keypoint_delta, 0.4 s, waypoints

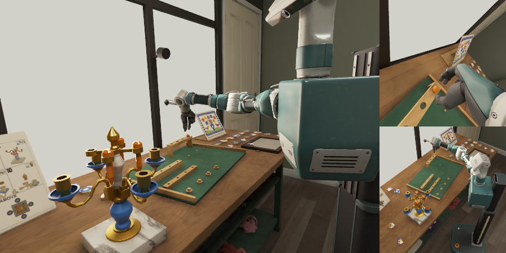R -32 257 1273, 0 100 -1, 28 1 96, 37, tips 15 21 124, 24 73 125, 6 73 125, -10 40 66, -22 39 60. Base. Camera 399, -1 19 98, 100 4 0

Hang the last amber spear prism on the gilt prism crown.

R506516505500500506498500497t500501500i500499500m500499500r500500499l500500500 B500500500
